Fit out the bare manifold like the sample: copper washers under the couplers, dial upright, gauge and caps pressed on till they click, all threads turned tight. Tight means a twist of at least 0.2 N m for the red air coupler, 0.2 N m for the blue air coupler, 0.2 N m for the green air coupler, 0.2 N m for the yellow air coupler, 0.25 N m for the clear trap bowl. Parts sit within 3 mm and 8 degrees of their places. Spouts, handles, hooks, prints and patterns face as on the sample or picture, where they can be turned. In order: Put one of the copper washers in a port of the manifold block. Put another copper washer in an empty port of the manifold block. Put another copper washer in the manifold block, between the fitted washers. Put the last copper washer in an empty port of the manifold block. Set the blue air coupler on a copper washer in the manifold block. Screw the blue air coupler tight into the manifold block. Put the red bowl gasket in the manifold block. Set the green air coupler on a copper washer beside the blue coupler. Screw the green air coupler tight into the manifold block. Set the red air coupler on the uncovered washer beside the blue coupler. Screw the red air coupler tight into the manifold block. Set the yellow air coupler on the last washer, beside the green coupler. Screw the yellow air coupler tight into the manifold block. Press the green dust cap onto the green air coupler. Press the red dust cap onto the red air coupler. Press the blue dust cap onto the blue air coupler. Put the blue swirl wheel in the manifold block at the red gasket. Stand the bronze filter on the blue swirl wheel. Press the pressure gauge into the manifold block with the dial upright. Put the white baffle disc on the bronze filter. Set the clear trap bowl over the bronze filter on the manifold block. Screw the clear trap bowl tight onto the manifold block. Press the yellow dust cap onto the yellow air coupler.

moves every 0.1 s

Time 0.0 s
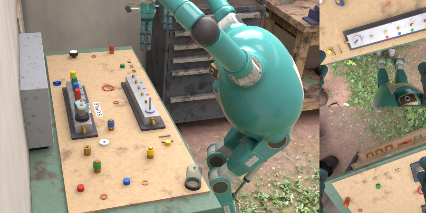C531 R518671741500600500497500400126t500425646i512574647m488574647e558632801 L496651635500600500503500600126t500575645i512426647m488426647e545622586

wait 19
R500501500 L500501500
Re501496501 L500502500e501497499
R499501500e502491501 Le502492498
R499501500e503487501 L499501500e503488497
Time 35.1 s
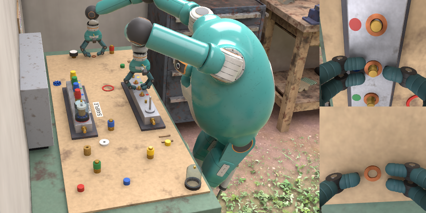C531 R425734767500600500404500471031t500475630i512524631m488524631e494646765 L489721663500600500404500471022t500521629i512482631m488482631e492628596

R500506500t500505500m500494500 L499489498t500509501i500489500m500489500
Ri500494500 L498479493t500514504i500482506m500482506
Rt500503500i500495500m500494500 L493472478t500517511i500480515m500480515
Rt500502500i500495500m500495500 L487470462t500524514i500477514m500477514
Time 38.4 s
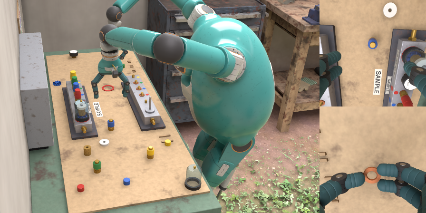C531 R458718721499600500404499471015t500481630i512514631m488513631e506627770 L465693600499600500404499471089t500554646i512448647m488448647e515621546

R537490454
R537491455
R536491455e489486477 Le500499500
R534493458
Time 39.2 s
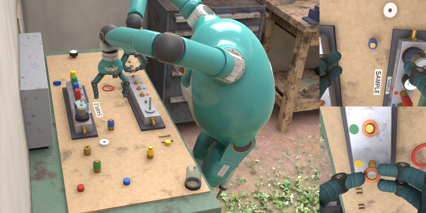C531 R481714688500600500404500471015t500481630i512514631m488513631e496619753 L465694600499600500404499471089t500554646i512448647m488448647e515621546

hold
R500500500
hold
R500501501
R499506501
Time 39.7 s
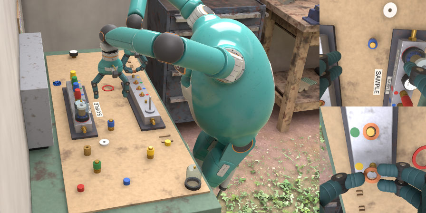C531 R481715688500600499404500471015t500481630i512514631m488513631e496619752 L465694600499600500404499471089t500554646i512448647m488448647e515621546

R499511500
R499511500
R499508500
R499507500
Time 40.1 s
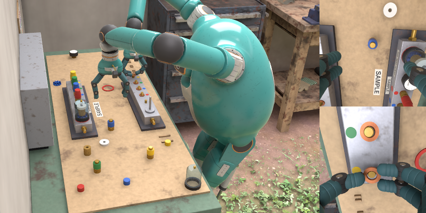C531 R481719688500600499404500471015t500481630i512514631m488513631e494621751 L465694600500600500404499471089t500554646i512448647m488448647e515621546

R500507500
R500507500e498499495
R500506500e498499495 Le499504499
R500503500e499500497
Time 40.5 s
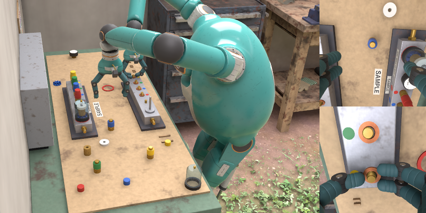C531 R481722688500600499404500471015t500481630i512514631m488513631e493621750 L465693600499600500404499471089t500554646i512448647m488448647e515621546

R500503501501500500500e498503499 L500502500500500499500
hold
hold
R500500500
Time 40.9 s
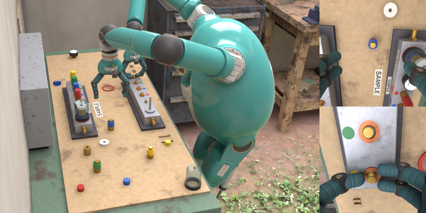C531 R481722688500600500404500471015t500481630i512514631m488513631e492621750 L465694600500600500404500471089t500554646i512448647m488448647e514622546

L500500500
Lt500501500i500498500m500498500
Lt500507501i500493501m500493501
Lt500514501i500486501m500486501
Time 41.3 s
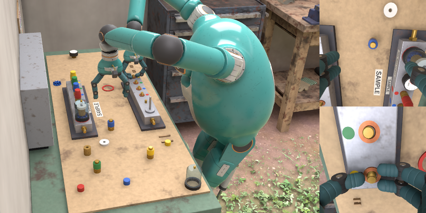C531 R481722688500600500404500471015t500481630i512514631m488513631e492621750 L465694600500600500404500471098t500558646i512443647m488443647e514622546

Lt500514501i500482500m500482500
Lt500512499i500486499m500486499
Lt500509499
hold
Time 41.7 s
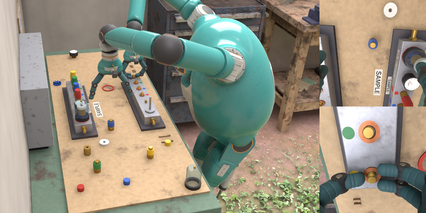C531 R481722688500600500404500471015t500481630i512514631m488513631e492621750 L465694600500600500404500471126t500574646i512426647m488426647e514622546

hold
hold
Rt500502499i500498500m500499500 L500502500t500491500i500509500m500509500
Rt500500499i500499500m500499500 L500504500t500488500i500512500m500512500
Rt500498500i500502500m500502500 L500505500t500490499i500511500m500511500
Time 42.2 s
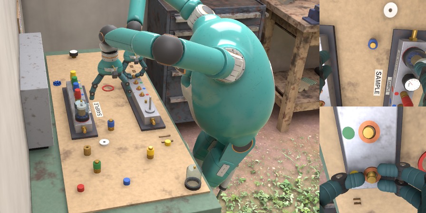C531 R481722688500600500404500471015t500481630i512514631m488513631e492621750 L465694600500600500404500471116t500567646i512434647m488434647e514622546

Rt500497500i500503500m500503500 L500506500t500492499i500511500m500511500
Rt500495500i500507500m500507500 L500509500t500493500i500511500m500511500
R500498500t500499500i500505500m500505500 L500510500t500494500i500511500m500511500
R498489503t500492500i500511500m500512500 L500512500t500494500i500511500m500511500
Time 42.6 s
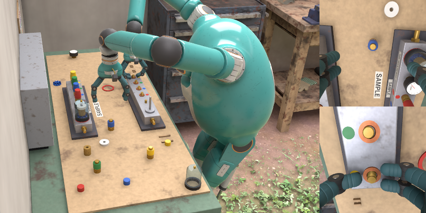C531 R481721688500600500404500471024t500477630i512519631m488518631e492621750 L465698600500600500404500471094t500558646i512447647m488447647e513624546

R495477507t500487503i500516503m500517503 L500513500t500493500i500511500m500511500
R488466518t500487504 L500514500t500492500i500511500m500511500
R480458528 L500515500t500492500i500512500m500512500
R475456535m500503501e530494532 L500516500t500491500i500512500m500512500
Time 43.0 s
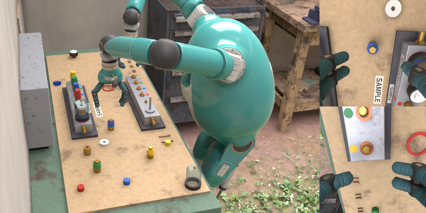C531 R476708696499600500404500471052t500465633i512533634m488534634e502618760 L465704600500600500404500471072t500549646i512460647m488460647e512626546

R473457537e528497529 L500515500t500491500i500512500m500512500
R473459537e523500523 L500514500t500491500i500511500m500511500
R473462537e518501517 L500512500t500490500i500505500m500505500
R478475530e511502511 L500512500t500488500i500504500m500504500
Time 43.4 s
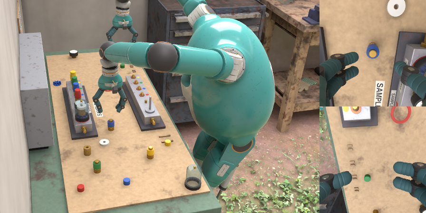C531 R465690713500600500404500471054t500464634i512534634m488535634e513618770 L465710600500600500404500471049t500539646i512473647m488473647e511629546

R485487521e506502506 L500510500t500488500
R492495511500500500500 L500508500t500498499i500504499m500504499
L501507499t500497500i500501500m500501500
L500504500t500497499i500502499m500502499
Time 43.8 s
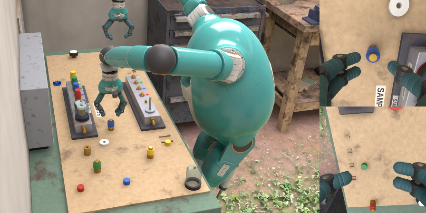C531 R461686719500600500404500471054t500464634i512534634m488535634e515619771 L465714600500600500404500471038t500530646i512475646m488475646e510630546

L500504500t500493499i500503499m500503499
Lt500499500i500501500m500501500
L499500500t500499501i500499501m500499501
hold
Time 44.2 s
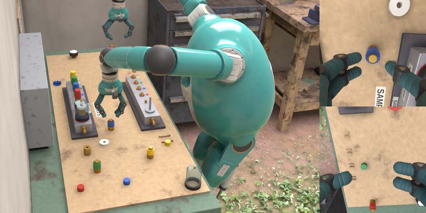C531 R461686719500600500404500471054t500464634i512534634m488535634e514619771 L465715600500600500404500471033t500526646i512476647m488476647e509631546

hold
L499510500
L498520500e494507503
L499522500e494507503
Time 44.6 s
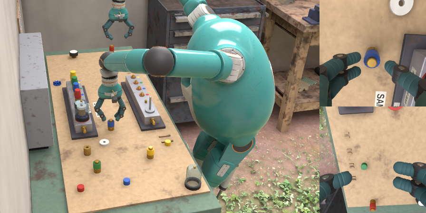C531 R461686719500600500404500471054t500464634i512534634m488535634e514619771 L464720600500600500404500471033t500526646i512475647m488475647e508633547

L499517500
L500509500
L500503500
hold
Lt500494500i500505500m500505500
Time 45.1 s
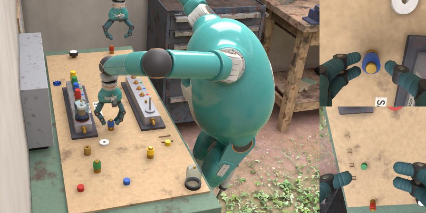C531 R461686719500600500404500471054t500464634i512534634m488535634e514619771 L464724600500600500404500471033t500526646i512475647m488475647e507634547

Li500506500m500506500
Lt500493500i500506500m500506500
Lt500493500i500506500m500506500
Lt500493500i500506500m500506500
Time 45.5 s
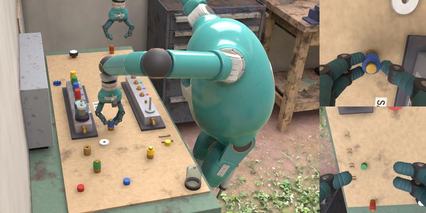C531 R461686719500600500404500471054t500464634i512534634m488535634e514619771 L464724600500600500404500471021t500519646i512481647m488481647e507634547

Lt500497499i500502499m500502499
Lt500494497i500505498m500504498
Lt500490495i500508497m500507497
Lt500487495i500510497m500509497
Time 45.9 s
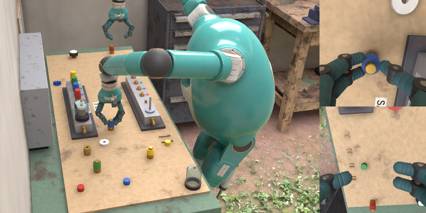C531 R461686719500600500404500471054t500464634i512534634m488535634e514619771 L464724600500600500404500471018t500517646i512481647m488482647e507634547

Li500510496m500509497
hold
Lm500510497
hold
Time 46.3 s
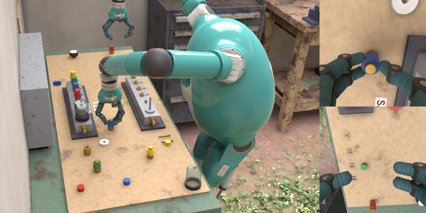C531 R461686719500600500404500471054t500464634i512534634m488535634e514619771 L464724600500600500404500471018t500517646i512482647m488482647e507634547

L500499501
L501492503
L503484507
L508479522500496500500
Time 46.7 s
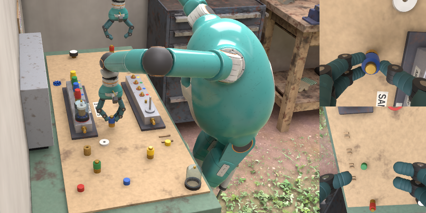C531 R461686719500600500404500471054t500464634i512534634m488535634e514619771 L465720602500600500404500471018t500517646i512482647m488482647e507633548

L513479538500492500500
L516481549500491500500
L518482554500490500500e485482533
L519483555500490500500
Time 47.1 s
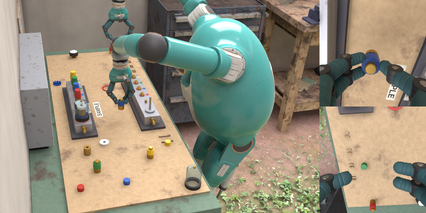C531 R461686719500600500404500471054t500464634i512534634m488535634e514619771 L473711624500600500410500457018t500517646i512482647m488483647e503626558

L519484556500490500500
L519486555500489499500
L518486555500489500500
L517488552501490500500
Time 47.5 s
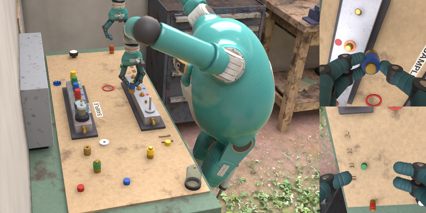C531 R461686719500600500404500471054t500464634i512534634m488535634e514618771 L483705648500600499417499444018t500517646i512482647m488483647e498620577

L516492547501492500500
L512497537500494500500e497492534
L509502526500496500500
L504502513
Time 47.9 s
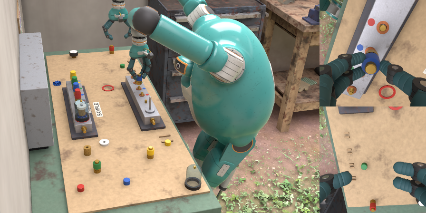C531 R461686719500600500404500471054t500464634i512534634m488535634e514619771 L488704662500600499422500437018t500517646i512482647m488483647e497618593

hold
L500500499
hold
hold
hold
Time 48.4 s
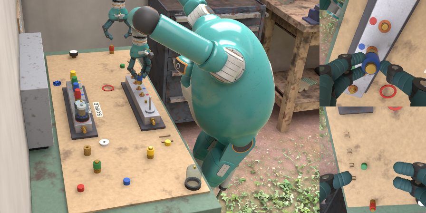C531 R461686719500600500404500471054t500464634i512534634m488535634e514619771 L488704662500600500422500437018t500517646i512482647m488483647e496618593

L500505500
L500510500
L500510500
L499507500
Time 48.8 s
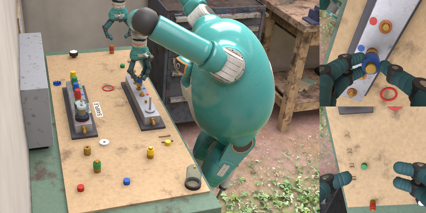C531 R461686719500600500404500471054t500464634i512534634m488535634e514619771 L488707662500600500422500437018t500517646i512482647m488483647e496619594

L499506500
L500506500
hold
L500501500
